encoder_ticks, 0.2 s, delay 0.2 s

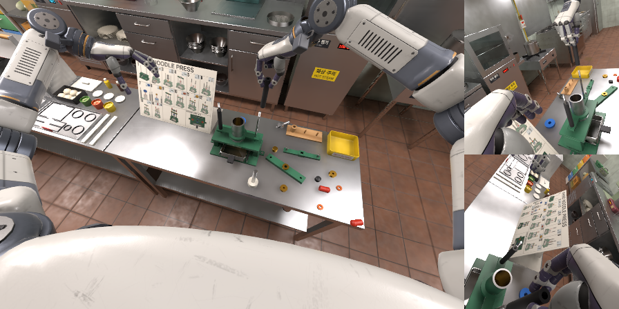R joints 87 28 -78 83 94 -65 -13, 605 -18 1157, 0 -1 -100, 40 92 0, 10, tips 15 30 124, 24 55 125, 7 55 125, -10 43 56, -22 41 51. L joints 54 57 -32 67 116 -88 -44, 566 376 1143, -15 -42 -90, -59 76 -26, 90, tips 15 6 124, 20 -99 125, 4 -99 125, -12 -99 121, -28 -99 105. Torso joints 805. Base. Head 9 58. Camera 118 12 1502, 52 8 -85, 16 -99 0
3041,2363,1165,2994,3116,1312,1903,10,15,30,124,24,55,125,7,55,125,-10,43,56,-22,41,51,2668,2702,1681,2812,3365,1043,1549,90,15,6,124,20,-99,125,4,-99,125,-12,-99,121,-28,-99,105,805,0,0,2048,2150,2707

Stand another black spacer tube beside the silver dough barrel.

3032,2362,1165,2997,3114,1319,1899,0,16,38,122,23,51,123,6,52,123,-10,43,56,-22,41,51,2667,2702,1682,2811,3366,1043,1548,90,15,6,124,21,-100,125,4,-99,125,-12,-99,121,-28,-99,105,805,0,0,2048,2149,2707
